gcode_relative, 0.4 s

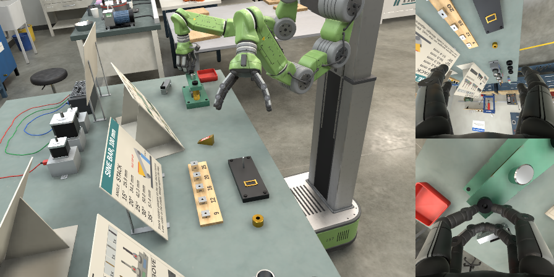R 550 -343 120, 0 0 -100, 74 67 0, 18, tips 18 -16 145, 18 18 145, -18 4 140, -18 -5 140. L 536 434 285, 30 57 -77, -88 47 0, 126, tips 18 74 147, 18 -74 147, -18 -74 147, -18 74 147. Base. Camera 830 1262 737, -18 -82 -54, -96 26 -8

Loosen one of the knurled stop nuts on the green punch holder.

T1 G91 G1 X4.1 Y15.2 Z0.7 A-0.4 B0.0 C49.0 S3.7
T2 G91 G1 X-0.1 Y0.5 Z-0.1
M100 (base) 0.2 0.2 0.0
